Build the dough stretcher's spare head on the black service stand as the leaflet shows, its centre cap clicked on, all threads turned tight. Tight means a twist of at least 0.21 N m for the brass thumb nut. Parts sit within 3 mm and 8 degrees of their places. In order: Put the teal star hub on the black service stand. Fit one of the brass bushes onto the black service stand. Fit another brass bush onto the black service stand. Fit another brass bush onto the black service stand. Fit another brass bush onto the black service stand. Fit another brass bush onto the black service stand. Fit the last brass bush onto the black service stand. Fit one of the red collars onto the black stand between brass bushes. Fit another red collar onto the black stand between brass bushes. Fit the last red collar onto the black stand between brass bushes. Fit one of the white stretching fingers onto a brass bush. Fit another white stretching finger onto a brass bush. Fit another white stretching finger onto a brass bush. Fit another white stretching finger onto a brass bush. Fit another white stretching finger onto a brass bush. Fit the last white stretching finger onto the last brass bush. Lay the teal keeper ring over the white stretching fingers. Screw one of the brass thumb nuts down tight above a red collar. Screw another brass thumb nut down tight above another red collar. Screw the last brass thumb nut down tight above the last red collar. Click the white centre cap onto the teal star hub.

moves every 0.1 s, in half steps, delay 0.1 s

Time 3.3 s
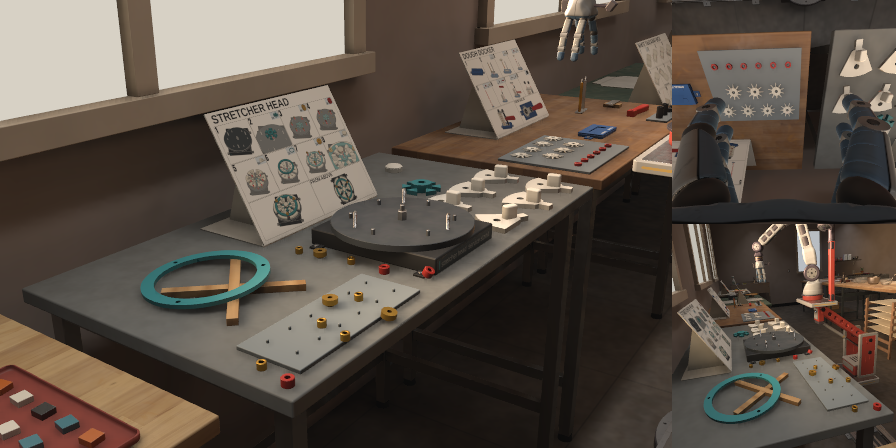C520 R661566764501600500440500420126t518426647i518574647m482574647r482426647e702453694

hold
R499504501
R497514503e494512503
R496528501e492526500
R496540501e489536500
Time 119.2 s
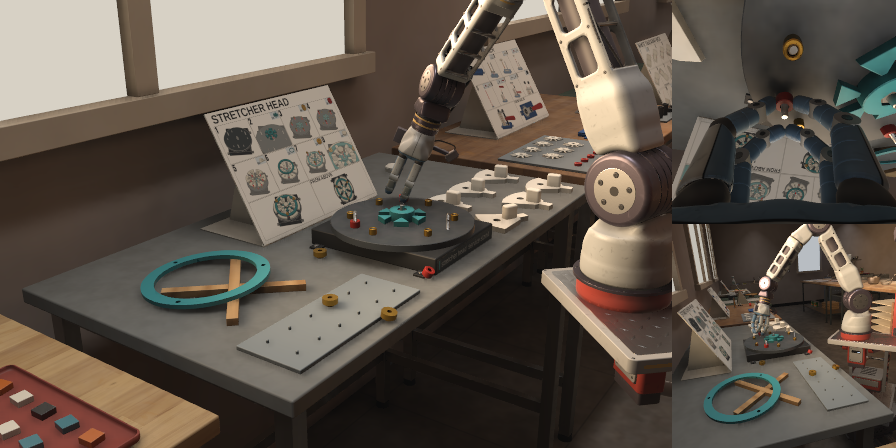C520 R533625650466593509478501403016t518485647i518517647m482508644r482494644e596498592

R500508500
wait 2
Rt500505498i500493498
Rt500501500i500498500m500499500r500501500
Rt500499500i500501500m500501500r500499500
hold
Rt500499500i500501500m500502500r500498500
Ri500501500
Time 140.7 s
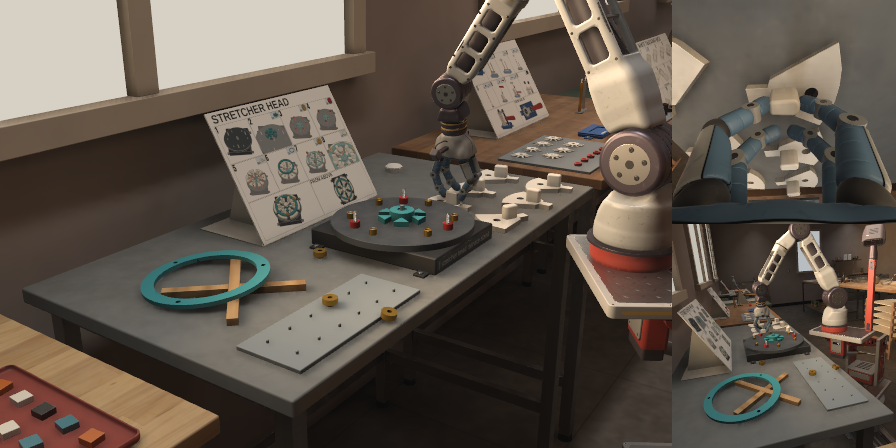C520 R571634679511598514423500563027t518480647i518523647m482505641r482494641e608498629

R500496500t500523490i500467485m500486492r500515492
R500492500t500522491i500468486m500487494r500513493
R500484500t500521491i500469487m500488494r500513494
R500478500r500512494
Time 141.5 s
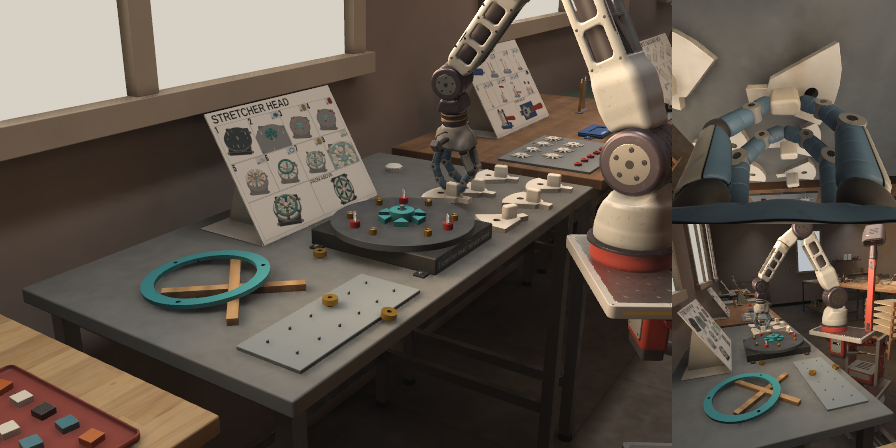C520 R571628679511598514423500564027t518480647i518523647m482505642r482494642e611496626

Rt500519493i500472489r500510495
Rm500491495
R500498500
R499486499t500518493i500473489m500492496r500509496
R499470499500502500500i500474490r500508496
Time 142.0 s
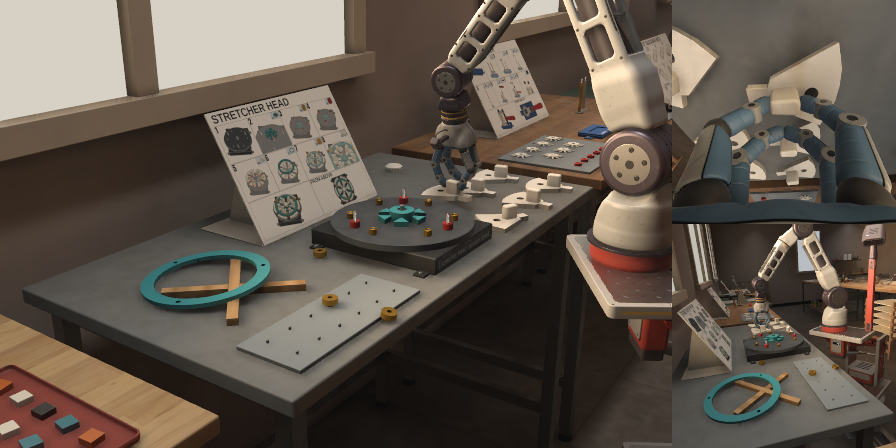C520 R571627679511598514423500564027t518480647i518523647m482505642r482494642e612496626

R492448491500506500500
R482430481500512500500t500517493
R461432463500518500500m500493496
R437452444499522501500
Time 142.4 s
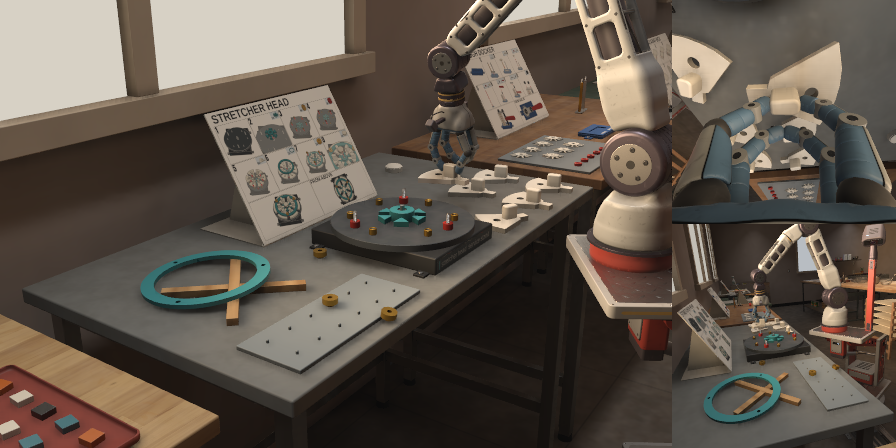C520 R568614676512598513427499569027t518480647i518523647m482505642r482494642e616493620

R421474431499524501500
R419488426500526500500
R419496426500526500500
R419498426500526503500
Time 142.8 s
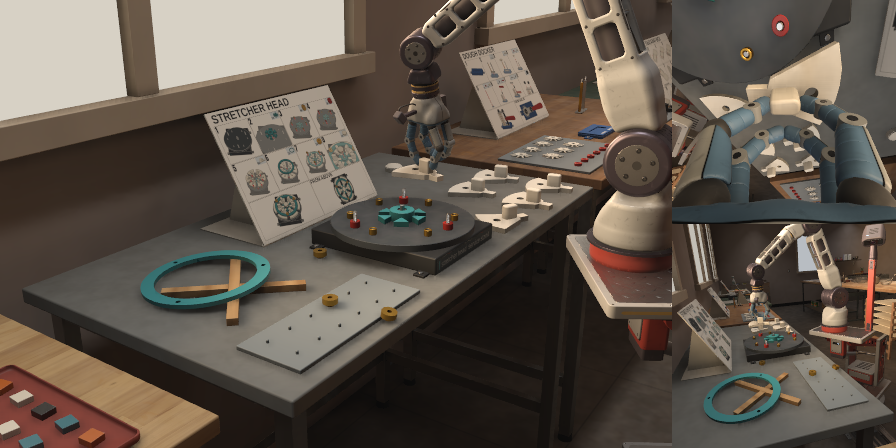C520 R549609658514598511443499582027t518480647i518523647m482506641r482494642e609493614

R423502430500522503500t500518493i500473489m500491496r500509496
R430506437499518501500
R444512449499516501500
R455520460500512500500
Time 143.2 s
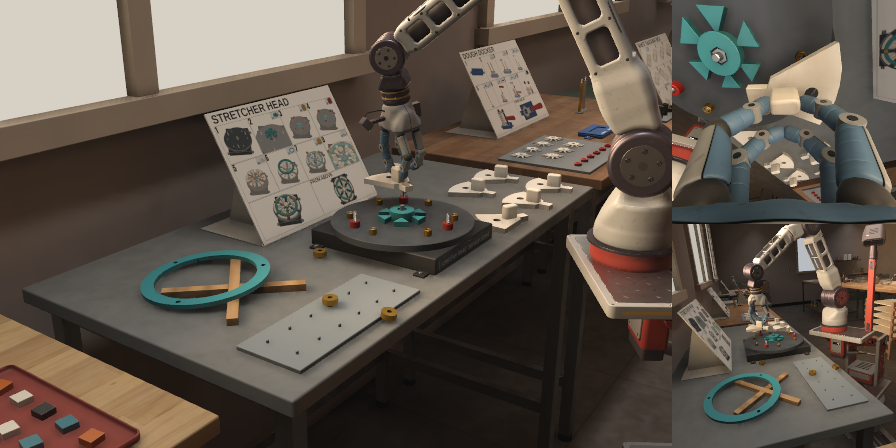C520 R534611644515598510456498590027t518480647i518523647m482505642r482494642e600497611

R472526474500506500500
R489526489499504501500
R500516497
R500506500i500474490m500492497r500508497
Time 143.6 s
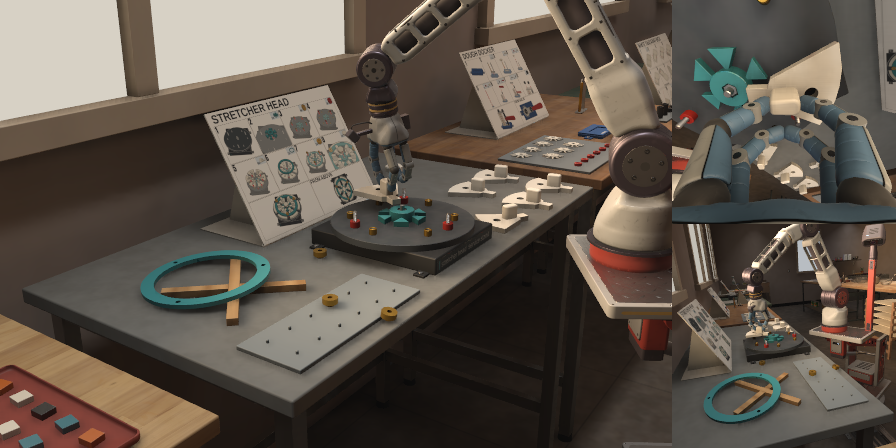C520 R531616640516598509460498592027t518480647i518523647m482505642r482494642e595499611

hold
hold
Rt500516494i500475490m500493496r500507496
R499504501501500501500i500475491m500494497
